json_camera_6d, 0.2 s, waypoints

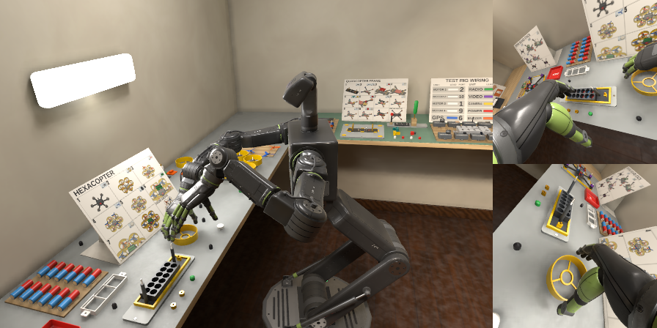R -234 248 1334, 8 92 39, -58 36 -73, 96, tips 15 -17 120, 21 111 121, 4 112 123, -12 112 119, -28 109 99. L -154 177 1096, 8 91 40, 96 -18 22, 96, tips 15 12 123, 21 -106 124, 4 -106 125, -13 -107 122, -28 -104 102. Base. Camera 1590, -8 -92 -39
{"right": {"position": [-0.234, 0.248, 1.334], "rotation": [0.810, 0.170, -0.562, -0.581, 0.361, -0.729], "gripper": 0.096, "thumb": [0.015, -0.017, 0.120], "index": [0.021, 0.111, 0.121], "middle": [0.004, 0.112, 0.123], "ring": [-0.012, 0.112, 0.119], "little": [-0.028, 0.109, 0.099]}, "left": {"position": [-0.154, 0.177, 1.096], "rotation": [-0.278, -0.365, 0.889, 0.957, -0.184, 0.224], "gripper": 0.096, "thumb": [0.015, 0.012, 0.123], "index": [0.021, -0.106, 0.124], "middle": [0.004, -0.106, 0.125], "ring": [-0.013, -0.107, 0.122], "little": [-0.028, -0.104, 0.102]}, "base": [0.000, 0.000, 0.000]}

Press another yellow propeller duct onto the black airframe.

{"right": {"position": [-0.234, 0.259, 1.338], "rotation": [0.811, 0.176, -0.559, -0.581, 0.357, -0.731], "gripper": 0.096, "thumb": [0.015, -0.017, 0.120], "index": [0.021, 0.111, 0.121], "middle": [0.004, 0.112, 0.122], "ring": [-0.012, 0.112, 0.119], "little": [-0.028, 0.109, 0.099]}, "left": {"position": [-0.154, 0.177, 1.095], "rotation": [-0.278, -0.365, 0.889, 0.957, -0.183, 0.225], "gripper": 0.096, "thumb": [0.015, 0.012, 0.123], "index": [0.021, -0.106, 0.124], "middle": [0.004, -0.106, 0.125], "ring": [-0.013, -0.107, 0.122], "little": [-0.028, -0.104, 0.102]}, "base": [0.000, 0.000, 0.000]}
